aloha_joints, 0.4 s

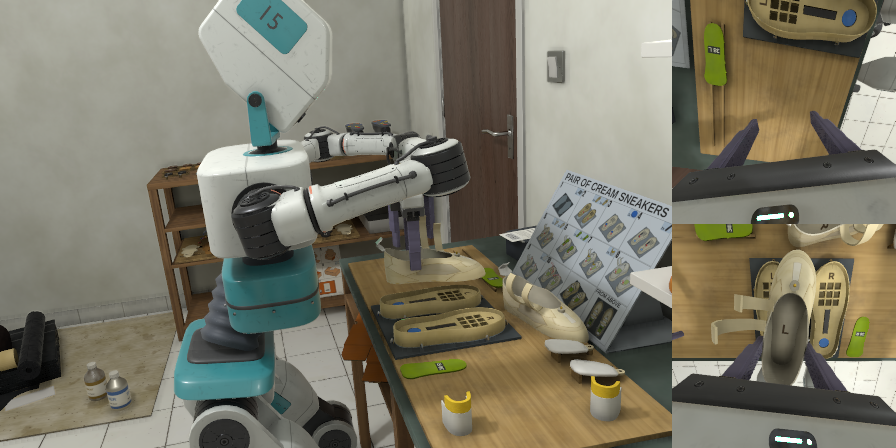R joints 102 5 -93 96 -78 87 -81, 368 52 161, -1 -1 -100, -13 -99 1, 72. L joints 93 61 -91 110 92 -91 -23, 427 288 129, 0 0 -100, -95 -31 0, 96. Torso joints 257. Base. Camera 83 -1161 635, 9 95 -29, 99 -12 -10
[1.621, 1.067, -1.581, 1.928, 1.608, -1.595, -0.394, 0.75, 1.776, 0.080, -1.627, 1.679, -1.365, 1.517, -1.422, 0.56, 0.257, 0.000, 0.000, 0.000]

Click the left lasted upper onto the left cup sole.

[1.621, 1.067, -1.581, 1.929, 1.608, -1.594, -0.393, 0.75, 1.702, 0.002, -1.682, 1.653, -1.454, 1.451, -1.519, 0.48, 0.257, 0.000, 0.000, 0.000]
